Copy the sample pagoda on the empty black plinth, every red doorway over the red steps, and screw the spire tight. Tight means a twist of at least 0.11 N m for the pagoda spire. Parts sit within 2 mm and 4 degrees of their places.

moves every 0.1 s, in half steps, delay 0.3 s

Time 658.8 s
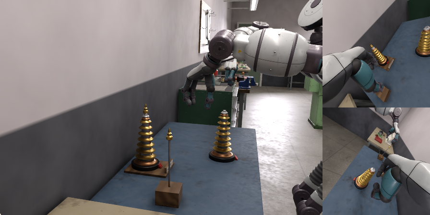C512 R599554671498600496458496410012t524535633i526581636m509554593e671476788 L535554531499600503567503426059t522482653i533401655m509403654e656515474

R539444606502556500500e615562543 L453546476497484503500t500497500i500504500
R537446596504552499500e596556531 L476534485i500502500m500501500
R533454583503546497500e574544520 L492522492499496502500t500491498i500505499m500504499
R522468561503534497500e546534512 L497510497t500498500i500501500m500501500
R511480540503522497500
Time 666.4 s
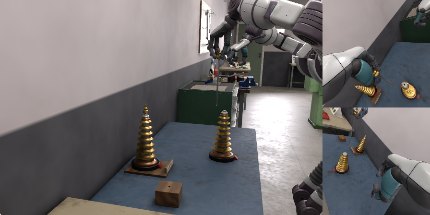C512 R615532713497600499405497468012t524535633i526581636m509554593e719494806 L574512629498600502565503424014t521461654i535426655m509426654e623481500

L503500505
Lt503487496i498509498m500503499
hold
hold
hold
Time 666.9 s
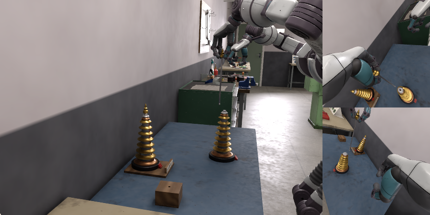C512 R615532713497600499405497468012t524535633i526581636m509554593e719494806 L578512635497600502564504424014t521461654i535426655m509426654e621478503

hold
hold
L504500501
L508502500
L517506502
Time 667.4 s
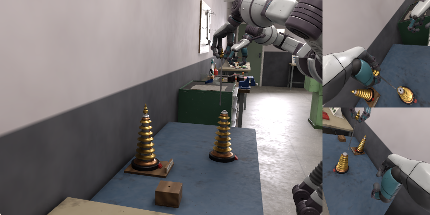C512 R615532713497600499405497468012t524535633i526581636m509554593e719494806 L578512635497600502564504424014t522460653i535426656m509426654e621479503

L523510503
L526512504
L521512503
L515510503
L509508502501500498500
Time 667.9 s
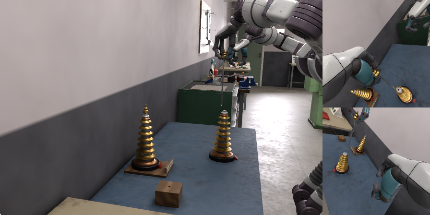C512 R615532713497600499405497468012t524535633i526581636m509554593e719494806 L582514636497600502564504424014t522460653i535426656m509426654e622479502

L502506501
hold
hold
hold
L500500498
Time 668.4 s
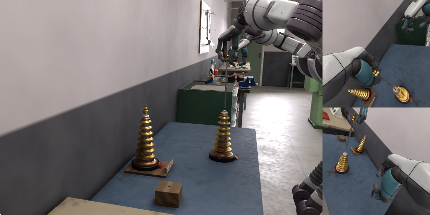C512 R615532713497600499405497468012t524535633i526581636m509554593e719494806 L584516636498600503564504424014t522460653i535426656m509426654e621480502

L497500497
L497502497
L495504497
L498508499
L500510500i497510497
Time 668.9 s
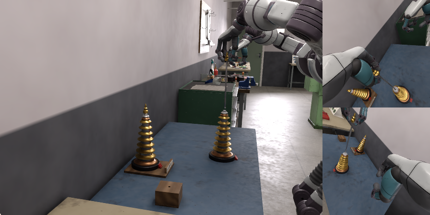C512 R615532713497600499405497468012t524535633i526581636m509554593e719494806 L584517636498600503564504424014t522460653i535426656m509426654e622480501

L500512500
L500514500e504496499
L500510500e502498500
L500506500
hold
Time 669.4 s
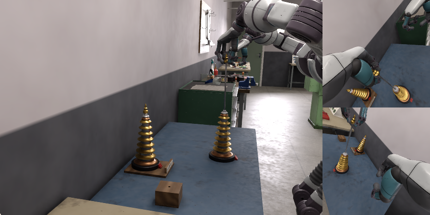C512 R615532713497600499405497468012t524535633i526581636m509554593e719494806 L583519636498600503564503424014t522460653i534426656m509426654e622481501

hold
hold
L502504500500496500500
L502514500500492500500
L502528500500484500500t502488497
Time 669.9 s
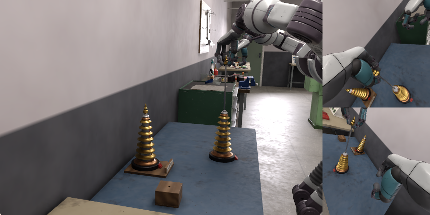C512 R615532713497600499405497468012t524535633i526581636m509554593e719494806 L583521635498600503564503424014t522460653i534425656m509426654e622482501

L501540498499476502500
L501552498499470502500e492496510
L502560500500466500500e488496511
L504562499500464500500e482496519
L504560499498464500500
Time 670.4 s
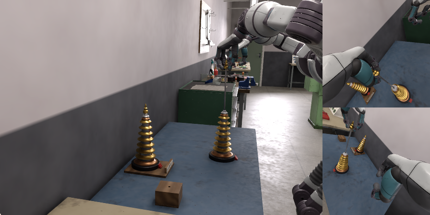C512 R615532713497600499405497468012t524535633i526581636m509554593e719494806 L584528635497600502574504433014t521460653i534426656m509426654e621482501

L502562500498464500500
L502562500500464502500
L504564499500466502500e467502536
L503562497498466500500e464498541
L503562497498464500500e460498548
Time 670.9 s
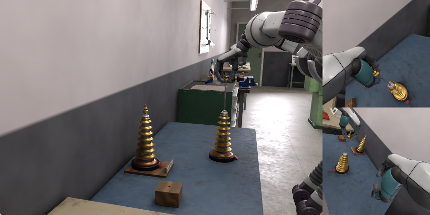C512 R615532713497600499405497468012t524535633i526581636m509554593e719494806 L584546635497600502593503464014t521461653i534426656m509426654e614482508

L502560500498464500500
L502558500498468500500
L502550500498472500500
L502534500498480500500
L502520500498488500500
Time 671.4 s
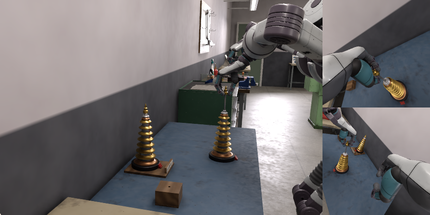C512 R615532713497600499405497468012t524535633i526581636m509554593e719494806 L585561634497600501600504492014t521461653i534426656m509426654e606483517

hold
Lt502488497m500502499
L500500500500500498500
hold
hold
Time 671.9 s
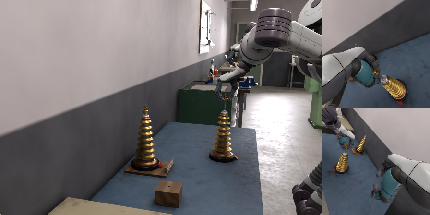C512 R615532713497600499405497468012t524535633i526581636m509554593e719494806 L585568634496600500600504505014t521461653i534426656m509426654e600486524

hold
L500502500
L502506500
L502512500e497502507
L502518500e497502503
L500524500e495508503
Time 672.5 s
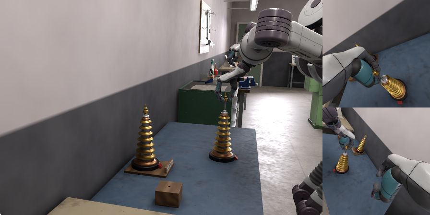C512 R615532713497600499405497468012t524535633i526581636m509554593e719494806 L585568634497600500600503505014t521461653i534426656m509426654e600486524

L501526498
L501526498
L502524500
L500520500
L500514500
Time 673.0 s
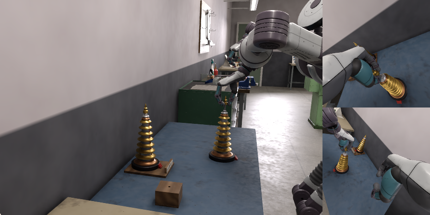C512 R615532713497600499405496468012t524535633i526581636m509554593e719495806 L585574634497600500600503505014t521461654i534426656m509426654e598489525

L500508500
L502506500
hold
hold
L502502501500510500500t502488497i498512496m500505499
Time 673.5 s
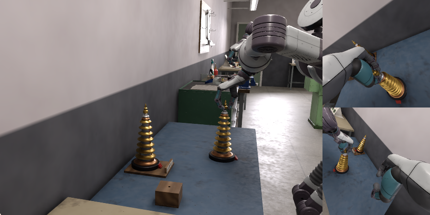C512 R615532713497600499405497468012t524535633i526581636m509554593e719495806 L585578634497600500600503506014t521460653i534425656m509425654e597491526

L502500500500524500500t502484495i498514495m500507498e518500471
L504500499500546500500t503483495
L504502499501564498500m500507497e554516422
L503502497501578498500i497513495
L503502497502586500500e572518411
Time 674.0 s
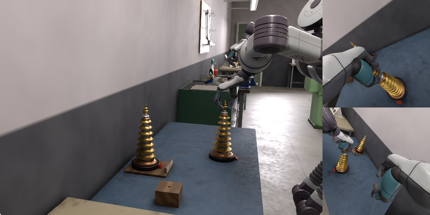C512 R615532713497600499405497468012t524535633i526581636m509554593e719495806 L584578634496600500600504498014t521460653i534426656m509425655e599491523

L503502497501584498500
L504502499503578497500
L504502499503568497500e534496470
L504502499503562497500
L504502499501558498500
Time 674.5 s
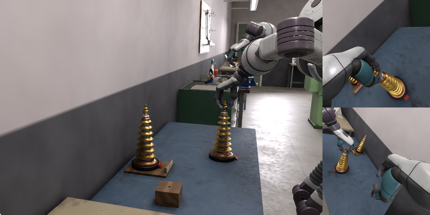C512 R615532713497600499405497468012t524535633i526581636m509554593e720494806 L584578633497600501572502430013t521459653i534426655m509425654e616494502

L502502500501554498500
L502502500501554498500e492524500
L502502500501554498500
L502504500501556498500
L502502500501560498500
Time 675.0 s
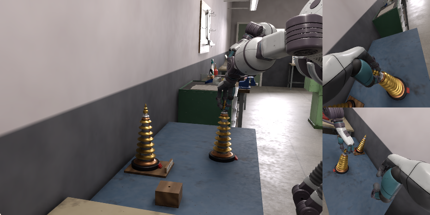C512 R615532713497600499405496468012t524535633i526581636m509554593e719495806 L584578633499600503526503403013t520459653i534426655m509425654e617494500

L502502500500568498500e466526529
L502502500500578498500
L502504501500590498500t505483495e442518561
L500504502499598496500
L500502502499604496500e428506597
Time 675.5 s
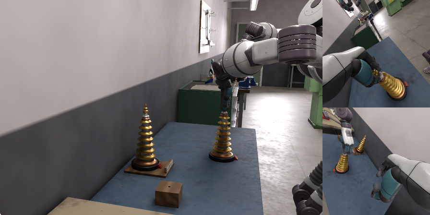C512 R615532713497600499405497468012t524535633i526581636m509554593e719494806 L584578633500600503470503405013t520459653i534427655m509425654e610502506

L500502502498608499500
L503502503498608499500e437496607
L503502503498608499500e443492610
L503502503496610499500e452476610
L503502503496610501500e462472601
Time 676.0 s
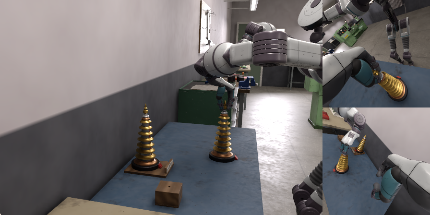C512 R615532713497600499405497468012t524535633i526581636m509554593e719494806 L584578634503600503410504457013t521460653i534427655m509426654e596504524

L502502501496610501500e471478587
L503502503498610500500e479472579
L503502503498602500500e488456571
L502502501497592503500e497438558
L502502501497572503500e500452537
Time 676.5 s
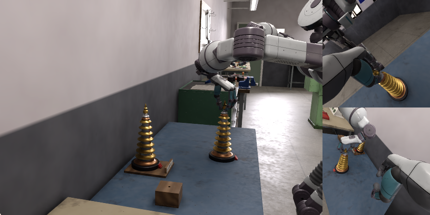C512 R615532713497600499405497468012t524535633i526581636m509554593e719494806 L584579634503600500421503561013t522460653i534427655m509427654e584498552

L502500501499548502500
L502500500498524500500
hold
Lt500482495m500505498
hold
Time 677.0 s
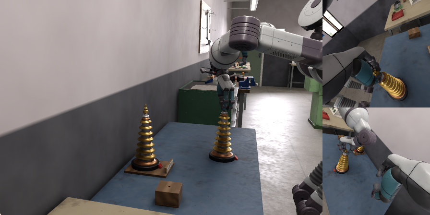C512 R615532713497600499405497468012t524535633i526581636m509554593e719494806 L584579634502600497474503596013t524460653i535426655m509427654e584489560

L500502502500502500500t500483495
Lt500492498i498506498m500502499
L502502500500500502500t501500500i500501500m500501500
L502502500500498502500t500501500i500499500m500499500
L500502500500498500500t500501500
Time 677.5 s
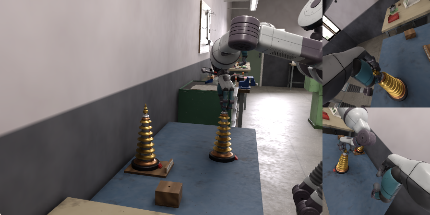C512 R615532713497600499405497468012t524535633i526581636m509554593e719494806 L584579634501600497476504597013t523460653i535426655m509426654e584489561

Li500499500m500499500
L500502500500498500500t500501500i500499500m500498500
L500500500500492500500t500505500i499495500m500494500
L500500500500484500500t499508500i499491499m500490500
L498500500500464500500t499506499i499493499m500494500e501500496
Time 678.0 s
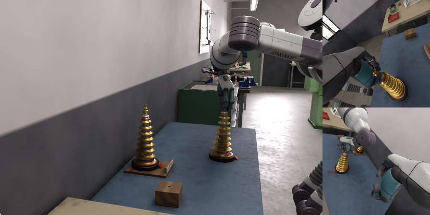C512 R615532713497600499405497468012t524535633i526581636m509554593e719494806 L584579634501600497475503597017t523462654i535423656m509425654e584490560

L498500499500438500500t499501499i500497499
L496498499500416500500t499499500i500501500e505512468
L495500497500402500500e510514453
L495500497500392500500e516512437
L497498497502390500500e524512418
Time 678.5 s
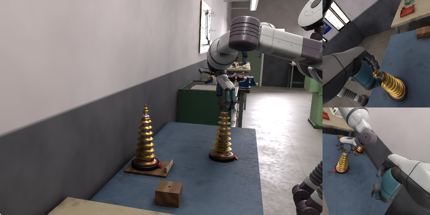C512 R615532713497600499405496468012t524535633i526581636m509554593e719494806 L584579634501600497450503586032t522469653i534416654m509416654e584490559

L501500496501390498500e530516409
L501498494501390498500e542510396
L501498494502390500500e551506392
L501498496502390501500e560504388
L503500495502392501500e565500392
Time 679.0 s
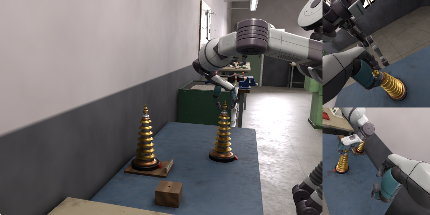C512 R615532713497600499405496468012t524535633i526581636m509554593e719495806 L584579634503600499400503499030t521468653i534417655m509417654e591494537

L503498497504394501500e569494400
L503498497504400501500e569506408
L504496499504408501500
L504500499502418501500e553504438
L502496500503430503500
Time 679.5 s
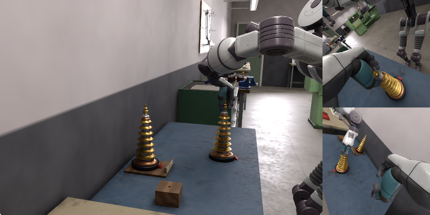C512 R615532713497600499405496468012t524535633i526581636m509554593e719495806 L584579633502600501438502421030t521468653i534417655m509417654e603493516

L502498500502438501500
L502496501502446501500
L502498501500450502500e517490486
L504500501500450502500e513520478
L502500500500450502500e508540480
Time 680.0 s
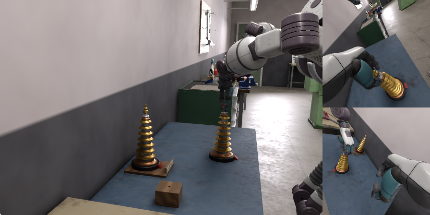C512 R615531713497600499405496468012t524535633i526581636m509554593e719495806 L584578633501600503510503401030t521468653i534417655m509417654e617488503

L500500498500446502500e501552485
L500498500499440502500
L500498502499434504500
L501498504499428504500
L501498504499422504500e449496555
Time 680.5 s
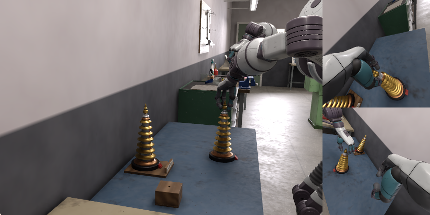C512 R615532713497600499405497468012t524535633i526581636m509554593e719494806 L585578633500600503550502413030t521468653i534417655m509417654e618495499

L501498504499418502500
L501498504499418502500e429480590
L500498502497426503500
L500498502497448503500e452480575
L502500501496468501500
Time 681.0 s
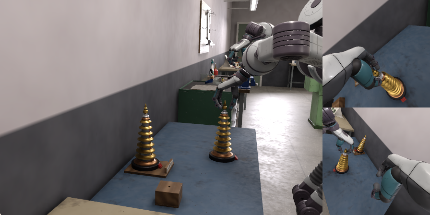C512 R615532713497600499405497468012t524535633i526581636m509554593e719494806 L585578634498600502596503471030t521468653i534417655m509417654e605496514

L502500500496484501500
hold
hold
hold
Lt500497500i500502500m500502500
